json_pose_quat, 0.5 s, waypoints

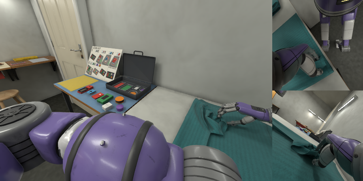R 428 -546 35, 47 33 -82, 67 47 57, 32, tips 16 23 124, 21 70 125, 4 68 125, -13 69 122. L 239 -91 27, 46 33 -82, 67 47 57, 31, tips 15 -23 124, 21 -69 125, 4 -69 125, -12 -69 122. Base. Head -19 29. Camera 207 -29 399, 83 -28 -49, -32 -95 0
{"right": {"position": [0.428, -0.546, 0.035], "rotation": [0.138, 0.438, 0.847, 0.268], "gripper": 0.032, "thumb": [0.016, 0.023, 0.124], "index": [0.021, 0.070, 0.125], "middle": [0.004, 0.068, 0.125], "ring": [-0.013, 0.069, 0.122]}, "left": {"position": [0.239, -0.091, 0.027], "rotation": [0.136, 0.438, 0.847, 0.267], "gripper": 0.031, "thumb": [0.015, -0.023, 0.124], "index": [0.021, -0.069, 0.125], "middle": [0.004, -0.069, 0.125], "ring": [-0.012, -0.069, 0.122]}, "base": [0.000, 0.000, 0.000], "head": [-0.325, 0.509]}

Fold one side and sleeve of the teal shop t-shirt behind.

{"right": {"position": [0.427, -0.547, 0.035], "gripper": 0.030, "thumb": [0.015, 0.024, 0.124], "middle": [0.004, 0.069, 0.125]}, "left": {"position": [0.237, -0.092, 0.028], "rotation": [0.140, 0.437, 0.847, 0.267], "thumb": [0.015, -0.024, 0.125], "index": [0.021, -0.070, 0.126], "middle": [0.004, -0.070, 0.125], "ring": [-0.012, -0.070, 0.122]}}
